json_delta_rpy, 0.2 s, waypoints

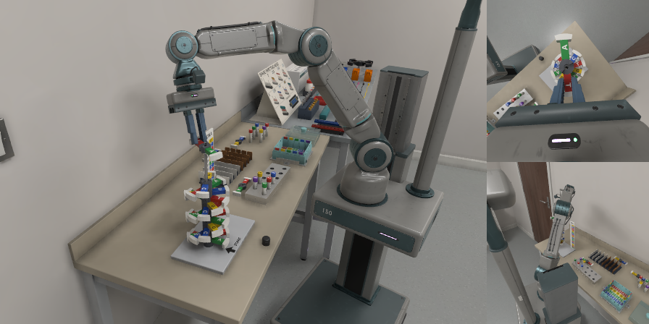R 521 -297 1130, 12 32 -94, 94 -35 0, 14. Base. Camera 1112 292 1491, -71 -54 -46, -61 79 2

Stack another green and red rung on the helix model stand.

{"arm": {"position": {"x": -1.8, "y": -0.4, "z": -4.3}, "rotation": {"roll": -1.6, "pitch": -3.4, "yaw": -0.5}, "grip": 0.00}}
